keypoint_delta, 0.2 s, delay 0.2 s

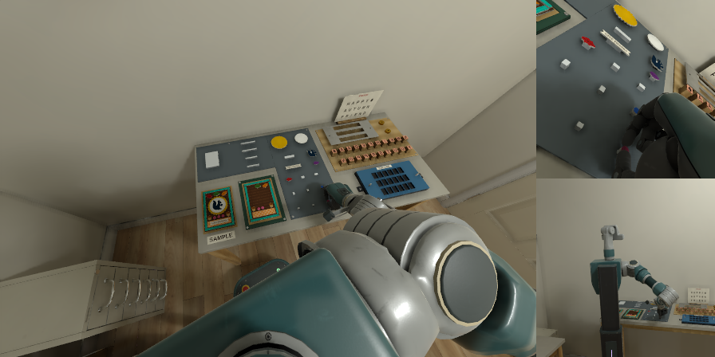R 233 658 269, -1 100 5, -22 -5 97, 0, tips 17 35 107, 19 56 109, 6 43 74, -10 40 66, -21 39 59. Base. Head -28 60. Camera 667, 0 87 49, 100 0 0

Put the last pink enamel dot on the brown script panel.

R500498500500499500500499500t501503498i500496498m500500497r500500497l500500498 B500500500
